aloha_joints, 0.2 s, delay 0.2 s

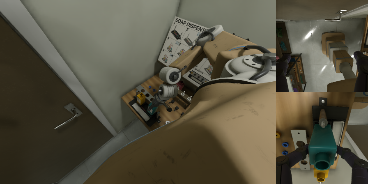R joints 72 59 -121 131 -49 -47 58, 237 -324 981, 21 0 -98, 1 100 1, 42, tips 0 -29 145, 0 29 146. L joints 152 10 -138 83 -71 63 -124, 394 228 1414, 0 0 -100, 0 -100 0, 126, tips 0 75 146, 0 -74 147. Torso joints 725. Base. Head -40 55. Camera 70 -48 1584, 44 -37 -82, -64 -77 0
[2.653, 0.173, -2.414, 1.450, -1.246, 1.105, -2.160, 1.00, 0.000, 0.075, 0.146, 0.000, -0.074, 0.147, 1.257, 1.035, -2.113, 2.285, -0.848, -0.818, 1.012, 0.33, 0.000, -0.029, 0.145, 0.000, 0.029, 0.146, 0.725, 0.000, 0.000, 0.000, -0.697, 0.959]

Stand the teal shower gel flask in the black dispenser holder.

[2.653, 0.173, -2.414, 1.450, -1.246, 1.105, -2.160, 1.00, 0.000, 0.075, 0.146, 0.000, -0.074, 0.147, 1.231, 1.021, -2.116, 2.261, -0.824, -0.835, 0.984, 0.21, 0.000, -0.007, 0.138, 0.000, -0.003, 0.134, 0.725, 0.000, 0.000, 0.000, -0.697, 0.959]
